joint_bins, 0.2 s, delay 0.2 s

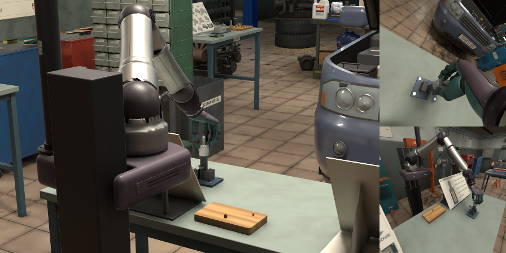R joints -42 63 -22 77 -15 13 54, 652 271 977, 0 0 -100, 100 -6 0, 26, tips 16 26 124, 23 64 126, 4 69 126, -13 61 121, -28 62 109. Torso joints 853. Base. Camera -969 -989 1619, 75 61 -27, 63 -78 -2

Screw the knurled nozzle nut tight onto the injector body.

130 127 131 128 125 127 123 124 128 125 128 128 132 128 128 128 128 128 131 128 128 133 128 128 128 128 128
